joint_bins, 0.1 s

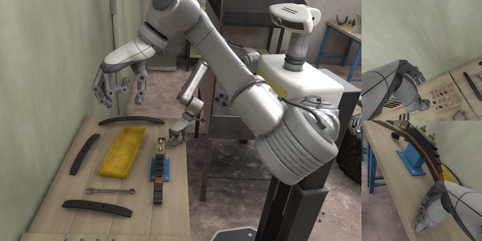R joints 6 89 -55 118 -162 17 -123, 344 -414 3, 0 0 -100, 93 37 0, 16, tips 16 29 122, 17 74 123, 7 48 78, -11 43 69. L joints 96 70 -51 111 85 -97 62, 620 233 624, 0 0 -100, -100 0 0, 49, tips 13 -18 134, 25 -83 135, 6 -83 135, -11 -44 71. Torso joints 814. Base. Camera 623 850 939, -19 -83 -52, -98 19 5

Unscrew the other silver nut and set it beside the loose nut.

128 128 128 128 128 128 128 41 128 128 128 128 128 128 128 128 128 128 128 128 128 128 128 128 128 128 128 121 128 128 128 128 128 128 128 128 128 128 128 128 128 128 128 128
